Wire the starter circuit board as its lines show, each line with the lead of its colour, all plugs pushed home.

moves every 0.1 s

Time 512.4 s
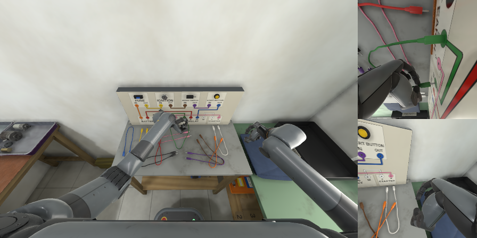C549 R589631337465593513557510582010t517528608i526565609m506544575r487540566e617590222 L515653378585515550500405530000t516463608i524447609m506455564r486457557e445612276 E500549

L494499500501498500500
L493499500500498500500i500505497
L493498502500498500500t502494497i500506497
L493498503501498500500t502493497i499507496r500500499
L493499503501497500500t502492496
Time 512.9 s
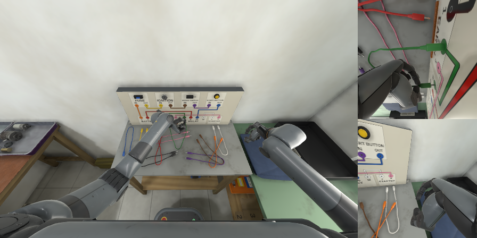C549 R589631337465593513557510582010t517528608i526565609m506544575r487540566e617590222 L512653378584515553498404529000t516463608i524447609m506455564r486457557e444614274 E500549

Lt502491496i499508495
Lt503490495i499509494m500500499
hold
hold
L499498506
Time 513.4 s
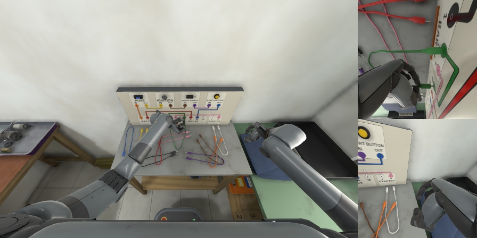C549 R589631337465593513557510582010t517528608i526565609m506544575r487540566e617590222 L511653378583515554498404529000t515462608i524447609m506455563r486457556e443614273 E500549

L499498509
L500498512
L500498515
L499498516
L499498514
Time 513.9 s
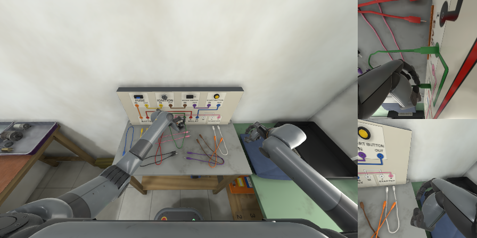C549 R589631337465593513557510582010t517528608i526565609m506544575r487540566e617590223 L511653382583515554498405530000t515462607i525447608m506455563r486457556e444612278 E500549

hold
L498498514
hold
hold
R498505503499495499500 L499498508t503493497i499508497m500500501r500500501
R497508503499490498500 L499498503t503500499i500500499m500501505r500501504e495500499
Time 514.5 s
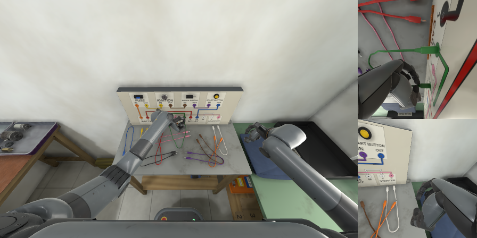C549 R588631337465593512555510583010t517528608i526565609m506544575r487540566e617590224 L511653382582515555498405530000t515462607i525446608m506455563r486457557e445612278 E500549

R496511501499485497500 L500498503t502508500i501492500m500503508r500502508
R495513498499481497500 L499499503t502511502i501489501m500500507r500500507
R494514496499477496500 L500499500t501510501i501489501m500500506r500500506
R494515496499474495500 Li500494500m500499505r500501504
R494516496500473495500 Lt500502499i500498500
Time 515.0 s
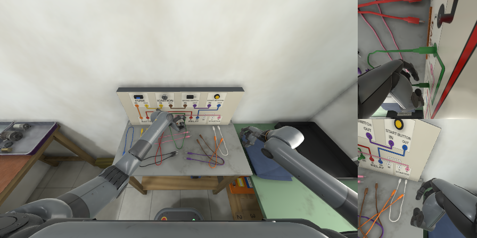C549 R586639334470595497520509598010t517528608i526565609m506544575r487540566e622582225 L511652381582515555498404529011t517473608i526434609m506456573r487459566e443612276 E500549

R494516496501472496500 Lr500501501
R492516496501472496500 L497497498i500501500
R492517496501473495500 L495493496
R492516495502473495500 L491488494
R492516495503472496500 L487481492500501501500
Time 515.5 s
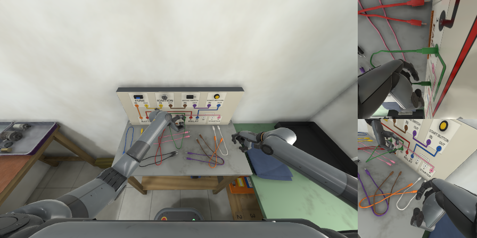C549 R582649332483598487468507594010t517528608i526565609m506544575r487540566e626574234 L509649379582515555498404529011t517473607i526435609m506456575r487460567e441613274 E500549

R493518495504472496500 L481476488500503502500
R492520496504473497500 L476472485500505504500
R493522496503477498500 L467476481501510509500
R495523497503482498500 L459481478502515515500
R497521498502489498500 L455487477503519519500
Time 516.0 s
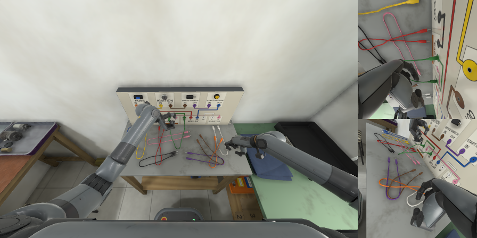C549 R579660330495599488429504571010t517528608i526565609m506544575r487540566e624578241 L493637369586527543516405527011t517473607i526435609m506456575r487460567e428613270 E500549

R498516499 L454492478504522521500
R499510499500499500500 L454495479506524522500e462483502
L455495480507524522500e462482499
L454495481509524522500e464482494
L454495481510523521500e465482488
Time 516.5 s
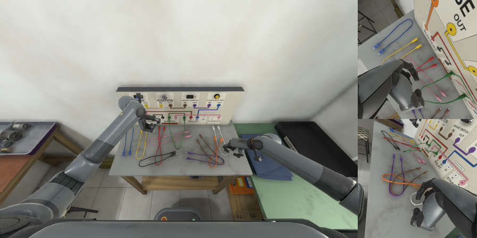C549 R578665329496599489427504568010t517528608i526565609m506544575r487540566e623581242 L467634357580559512560420499011t517473607i526435609m506456575r487460567e408604269 E500549

L455496480511523520500
L454495480513523519500
L454495481514522518500
L454495481515522517500
L454496480516522516500
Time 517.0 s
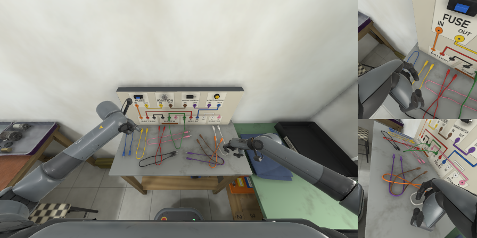C549 R578665329496599489427504568010t517528608i526565609m506544575r487540566e623581242 L441632345555583501574452452011t517473607i526435609m506456575r487460567e389593253 E500549

L455496480517521515500e471468450
L460495482517519512500e478468451
L467496485515516509500e486473457
L475498489511512507500e492480467
L483498493508508505500e497487477
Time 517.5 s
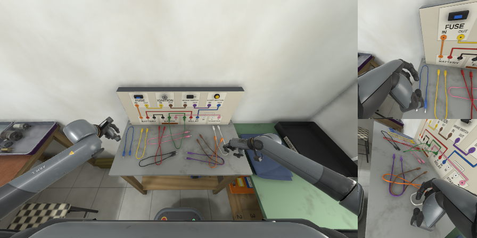C549 R578665329496599489427504568010t517528608i526565609m506544575r487540566e623581242 L421631337537592510558485420011t517473607i526435609m506456575r487460567e379578229 E500549

L491499497
hold
L499501500500500500500
hold
L500500500
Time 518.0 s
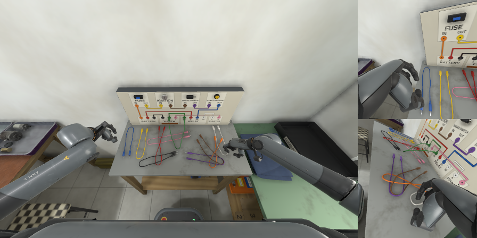C549 R578665329496599489427504568010t517528608i526565609m506544575r487540566e623581242 L418631336535593512556489418011t517473607i526435609m506456575r487460567e378576226 E500549

R500500500t500503500i500498500
R499502502t500502500i500499500
R498506505t501504499i500497499m500500498r500500499
R497513508t500500499i500499500m500500499r500500501
R496519509t500500499i500498499r500501500
R497515506t500502499i500497499m500500498r500500498
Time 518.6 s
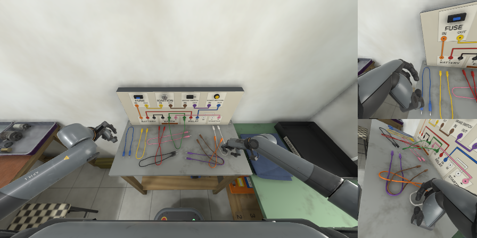C549 R577670332496599489427504568006t518530607i525563608m506544574r487540567e621585245 L418631336536593512556489418011t517473607i526435609m506456575r487460567e378576226 E500549

R499509502t500498501i500500501m500500501r500501500
R500505500t500501500i500499500m500500501r500499500
R500503499t500500501i500500501m500500502r500500501
Rt500501500i500499500
Rt500504499i500497499m500500498r500500498
Rt500501500i500500501m500500501r500500501
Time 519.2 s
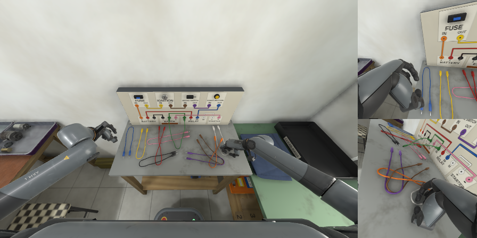C549 R577673333496599489427504568003t518533607i525560608m506544574r487540565e620587246 L418631336536593512556489418011t517473607i526435609m506456575r487460567e378576226 E500549

R501501500m500500501r500500501
Rm500500501
R500503500t500499501i500502502
R500505500
R500500500i500503502
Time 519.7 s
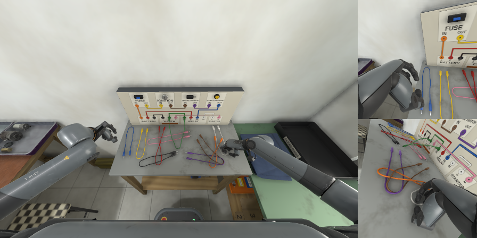C549 R577673333496599489427504568003t518532607i525560608m506544575r487540567e620588246 L418631336536593512556489418011t517473607i526435609m506456575r487460567e379577226 E500549

R501500500
hold
Ri500503501
hold
hold
Rt500502500i500500501
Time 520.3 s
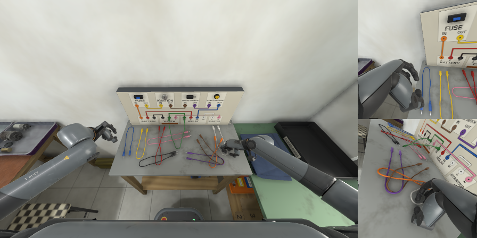C549 R577673333496599489427504568004t518532608i525562609m506544575r487540567e620587246 L418631336536593512556489418011t517473607i526435609m506456575r487460567e378576226 E500549

Rt500505499i500496500
R500502500i500495500
Rt500504500i500495500
Ri500495500
Rt500502500i500496500
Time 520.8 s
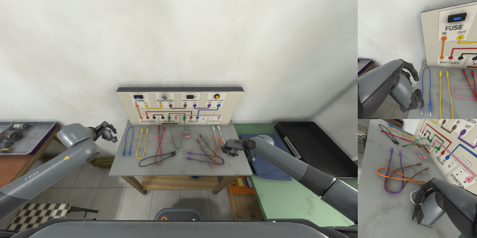C549 R577673333496599489427504568000t518537608i525555608m506544575r487540567e620587246 L418631336536593512556489418011t517473607i526435609m506456575r487460567e378576226 E500549

Rt500503500i500496500
Rt500503500i500496500
Rt500503500i500496500
Rt500504500i500496500
Rt500500499i500499500
Rt500503498i500497498m500500499r500500499
Rt500506497i499494497m500500497r500500497
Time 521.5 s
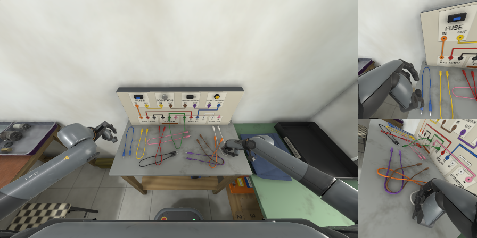C549 R577673333496599489427504568000t518538608i524552609m506544575r487540567e620587246 L418631336536593512556489418011t517473607i526435609m506456575r487460567e378576226 E500549

Rt501508497i500494497
Rm500500497r500500497
Rm500500497r500500497
Rm500500497r500500497
Rm500500497r500500497
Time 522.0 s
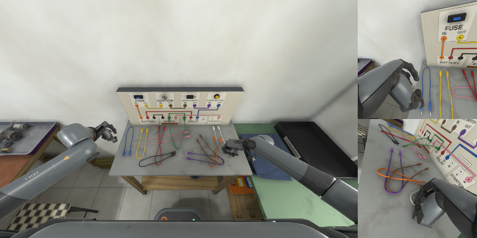C549 R577673333496599489427504568000t518538608i524552609m506544570r487540562e620587246 L418631336536593512556489418011t517473607i526435609m506456575r487460567e378576226 E500549

Rm500500497r500500497
Rm500500497
Rm500500497r500501497
Rm500500497
hold
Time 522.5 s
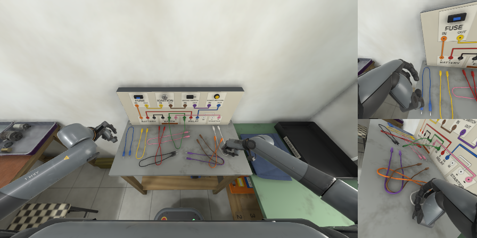C549 R577673333496599489427504568000t518538608i524552609m506544565r487541557e620587246 L418631336536593512556489418011t517473607i526435609m506456575r487460567e378576226 E500549

Rm500501498r500501499
Rr500502499
R500500499
R500496499
R500489500
R500483501i499493496
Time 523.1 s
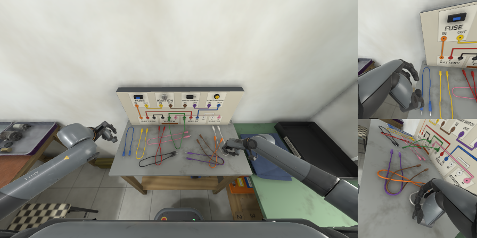C549 R577670333496599489427504568000t518538608i524552609m506545563r486543556e620586245 L418631336536593512556489418011t517473607i526435609m506456575r487460567e378576226 E500549

R500477501t500506496i499494496
R499471500500500501500t500504497i500496497
R499464501t500504498i500496498m500500502r500499502
R497459503m500499503
R495457505r500499503
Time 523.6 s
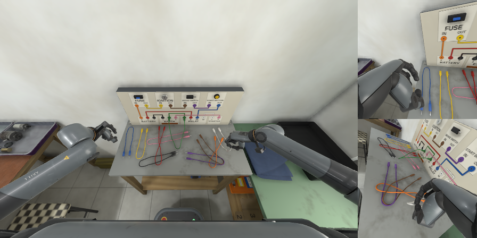C549 R576651334495599489427504568000t518538608i524551609m506544566r487542558e625577244 L418631336536593512556489418011t517473607i526435609m506456575r487460567e378576226 E500549

R494457506
R494457507m500500501
R493458507m500500501
R492458508
R492458508
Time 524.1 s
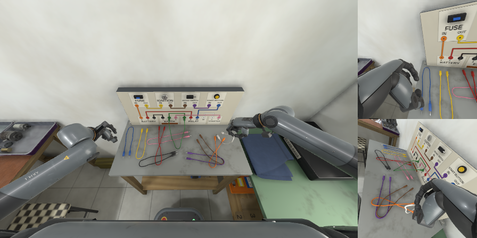C549 R572627338495599489427504568000t518538608i524551609m506544567r487542559e627567246 L418631336536593512556489418011t517473607i526435609m506456575r487460567e378576226 E500549

R493457507
R493458507r500499501
R494462506
R495466505
R497473503
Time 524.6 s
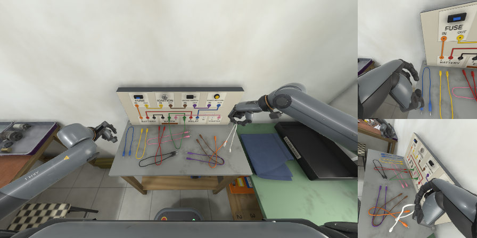C549 R569606341495599489427504568000t518538608i524551610m506544567r487541560e628560250 L418631336536593512556489418011t517473607i526435609m506456575r487460567e378576226 E500549

R499480502e501490502
R500489500
R500495500
hold
hold
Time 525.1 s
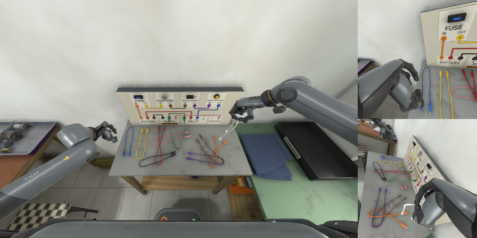C549 R568602341495599489427504568000t518538608i524551610m506544567r487541560e628558251 L418631336536593512556489418011t517473607i526435609m506456575r487460567e378577226 E500549

hold
hold
hold
hold
hold
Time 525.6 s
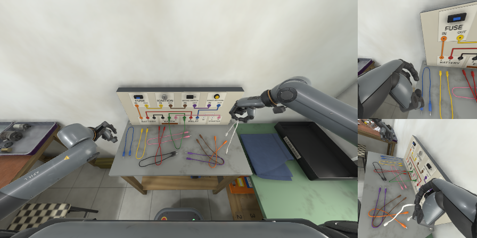C549 R568602341495599489427504568000t518538608i524551610m506544567r487541560e628558251 L418631336536593512556489418011t517473607i526435609m506456575r487460567e378577226 E500549

hold
hold
hold
hold
hold
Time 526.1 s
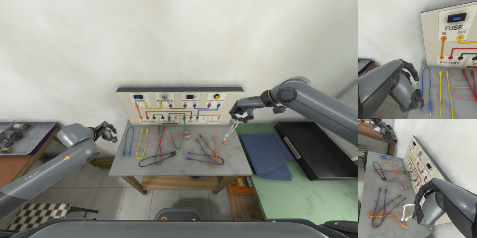C549 R568602341495599489427504568000t518538608i524551610m506544567r487541560e628558251 L418631336536593512556489418011t517473607i526435609m506456575r487460567e378577226 E500549

hold
hold
hold
hold
hold
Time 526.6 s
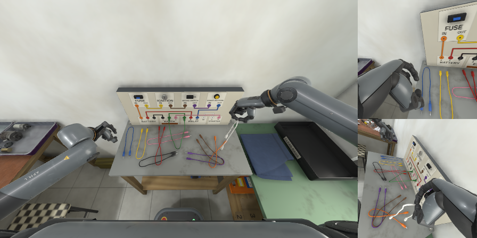C549 R568602341495599489427504568000t518538608i524551610m506544567r487541560e628558251 L418631336536593512556489418011t517473607i526435609m506456575r487460567e378577226 E500549

hold
hold
hold
hold
hold
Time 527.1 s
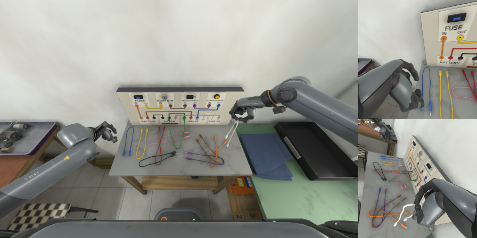C549 R568602341495599489427504568000t518538608i524551610m506544567r487541560e628558251 L418631336536593512556489418011t517473607i526435609m506456575r487460567e378577226 E500549

hold
hold
hold
hold
hold
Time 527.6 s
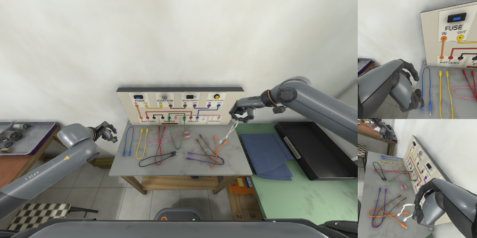C549 R568602341495599489427504568000t518538608i524551610m506544567r487541560e628558251 L418631336536593512556489418011t517473607i526435609m506456575r487460567e378577226 E500549

hold
hold
hold
hold
hold
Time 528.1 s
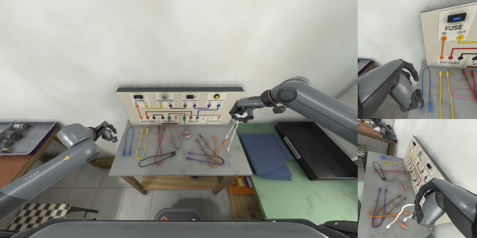C549 R568602341495599489427504568000t518538608i524551610m506544567r487541560e628558251 L418631336536593512556489418011t517473607i526435609m506456575r487460567e378577226 E500549

hold
hold
hold
hold
hold
